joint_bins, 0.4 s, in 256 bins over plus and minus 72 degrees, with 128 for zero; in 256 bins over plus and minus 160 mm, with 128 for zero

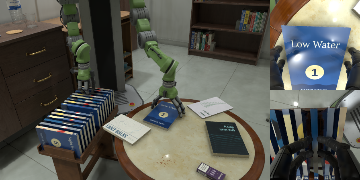R joints -2 -35 47 95 129 136 -13, 360 -188 541, 1 0 -100, -81 59 -1, 7, tips 18 -12 146, 18 12 145, -18 12 145, -18 -11 144. L joints -1 26 13 48 33 -106 -107, 594 193 475, 0 0 -100, 78 63 0, 126, tips 19 84 141, 18 -82 142, -18 -82 142, -18 83 141. Torso joints 446. Base. Camera 1478 -254 1150, -83 26 -49, 31 95 -4

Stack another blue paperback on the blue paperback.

128 126 132 129 125 133 125 0 128 128 128 128 128 128 128 128 128 128 128 128 128 126 131 131 130 123 130 255 128 127 128 128 128 128 128 128 128 128 128 128 128 128 128 128
